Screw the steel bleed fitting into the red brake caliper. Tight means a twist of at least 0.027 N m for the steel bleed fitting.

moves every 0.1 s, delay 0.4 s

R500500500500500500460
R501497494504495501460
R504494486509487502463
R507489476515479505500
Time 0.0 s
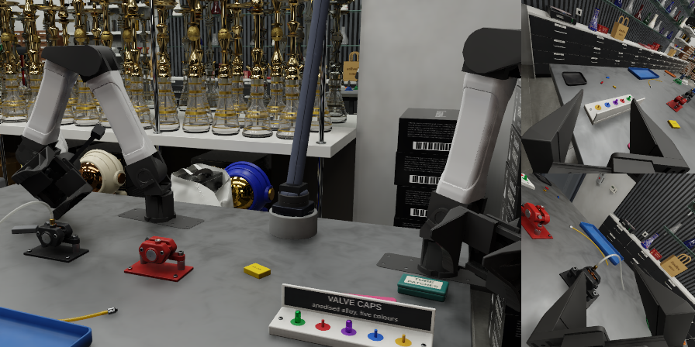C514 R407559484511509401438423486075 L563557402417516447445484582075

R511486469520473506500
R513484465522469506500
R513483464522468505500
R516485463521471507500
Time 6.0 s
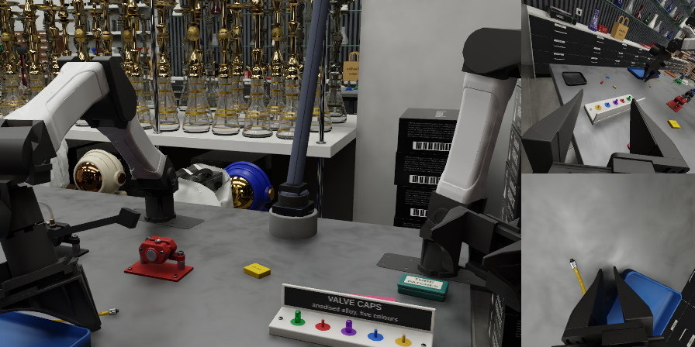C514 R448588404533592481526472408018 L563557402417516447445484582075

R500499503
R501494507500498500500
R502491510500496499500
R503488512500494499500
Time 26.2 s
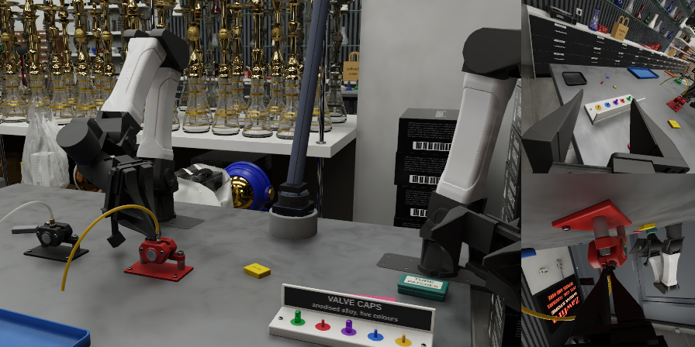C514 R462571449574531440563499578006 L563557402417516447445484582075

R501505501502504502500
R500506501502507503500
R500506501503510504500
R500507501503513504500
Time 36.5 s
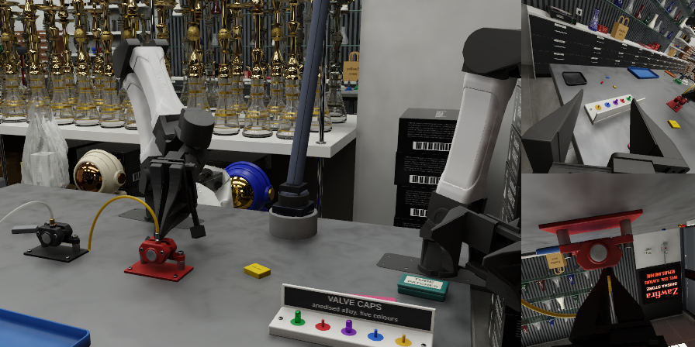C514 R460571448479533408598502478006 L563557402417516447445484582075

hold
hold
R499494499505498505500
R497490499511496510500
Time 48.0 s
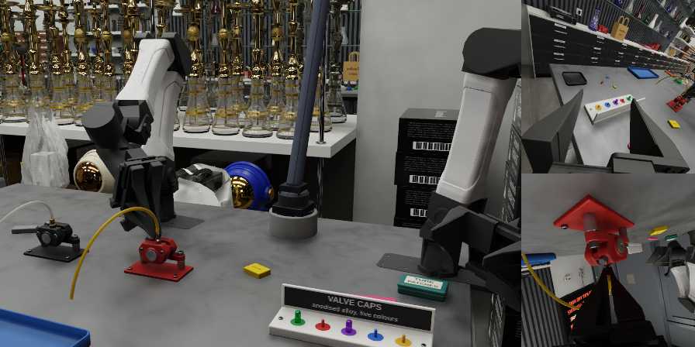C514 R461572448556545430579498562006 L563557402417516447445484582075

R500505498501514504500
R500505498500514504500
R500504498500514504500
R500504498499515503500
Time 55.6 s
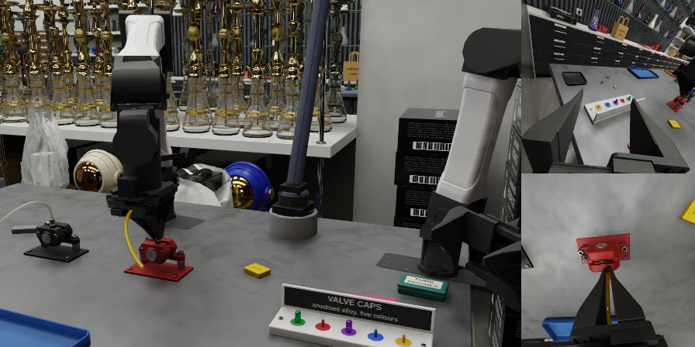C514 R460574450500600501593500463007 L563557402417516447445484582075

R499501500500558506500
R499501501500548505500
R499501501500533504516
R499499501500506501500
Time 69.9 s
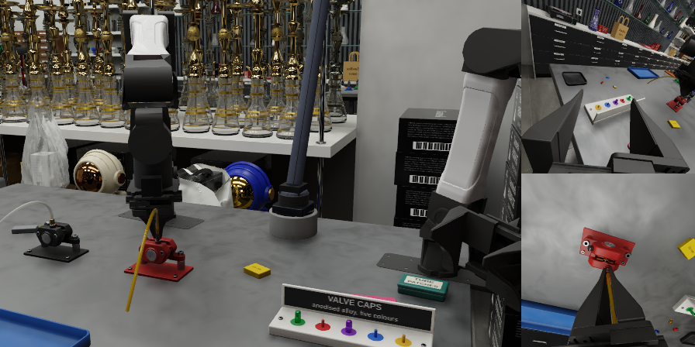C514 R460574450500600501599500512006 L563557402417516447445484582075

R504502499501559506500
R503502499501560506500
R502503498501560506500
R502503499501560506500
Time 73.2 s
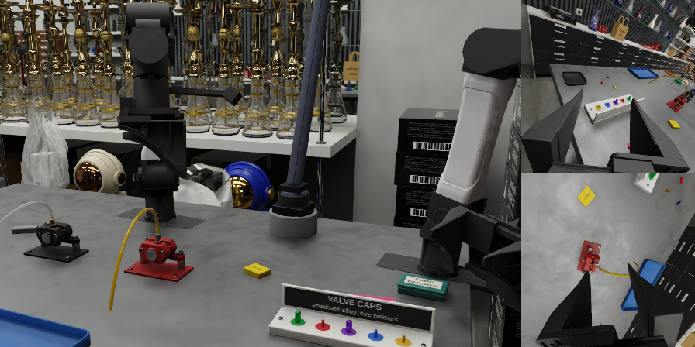C514 R471545451507593464521463409060 L563557402417516447445484582075

hold
hold
hold
hold
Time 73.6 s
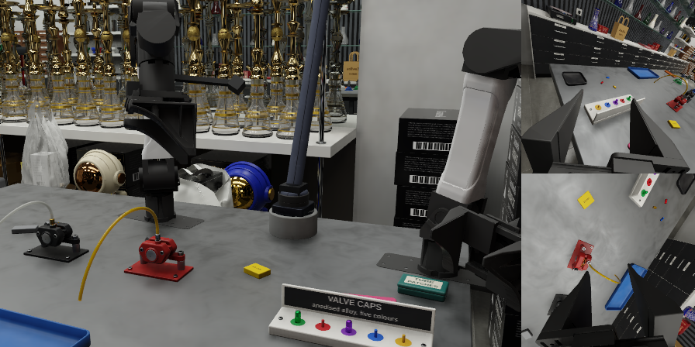C514 R473541451509591459532458415060 L563557402417516447445484582075

hold
hold
hold
hold
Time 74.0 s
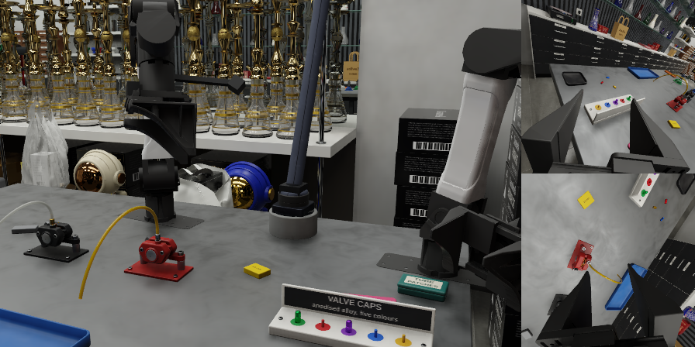C514 R473541451509591459532458415060 L563557402417516447445484582075

hold
hold
hold
hold
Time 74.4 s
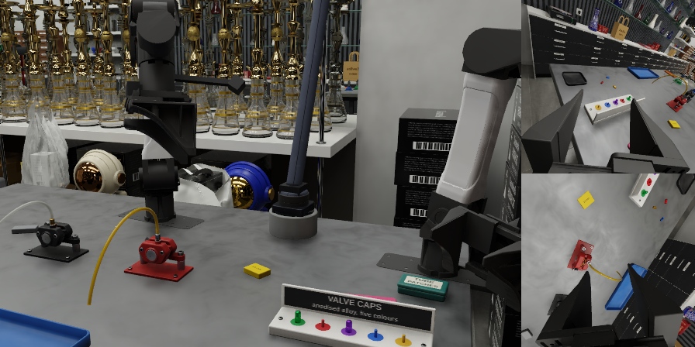C514 R473541451509591459532458415060 L563557402417516447445484582075

hold
hold
hold
hold
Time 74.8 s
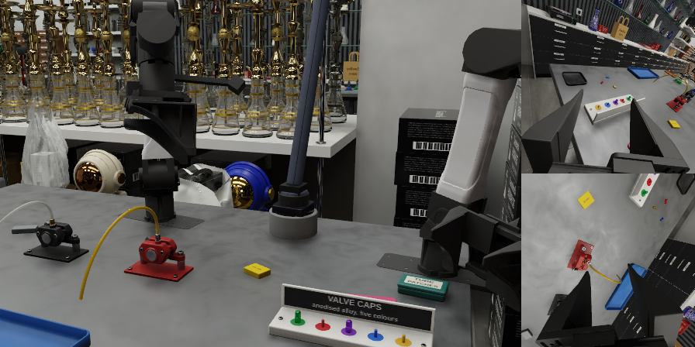C514 R473541451509591459532458415060 L563557402417516447445484582075

hold
hold
hold
hold
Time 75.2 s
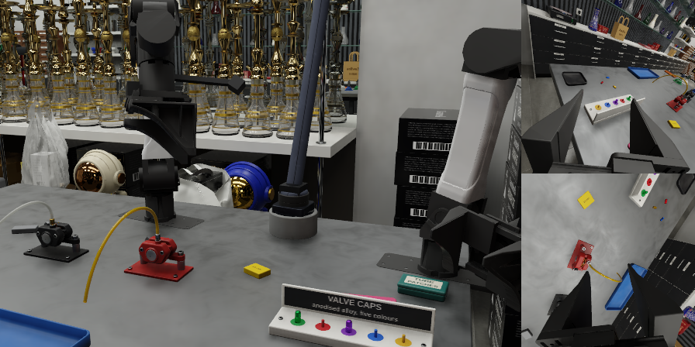C514 R473541451509591459532458415060 L563557402417516447445484582075

hold
hold
hold
hold
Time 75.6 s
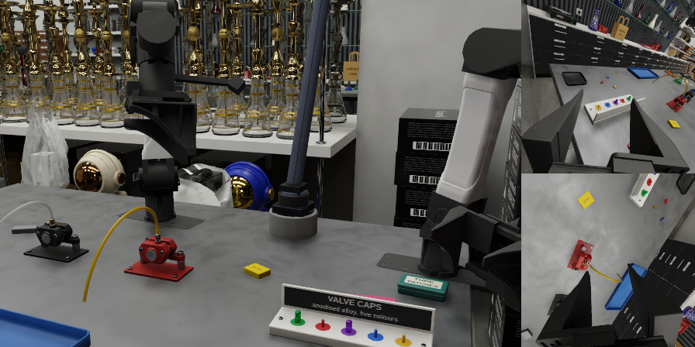C514 R473541451509591459532458415060 L563557402417516447445484582075

hold
hold
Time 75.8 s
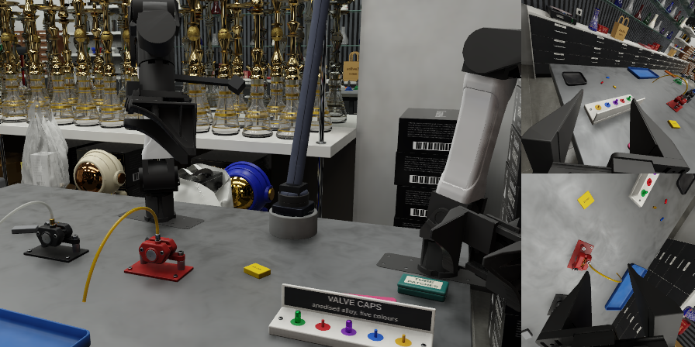C514 R473541451509591459532458415060 L563557402417516447445484582075

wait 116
R499498500
done
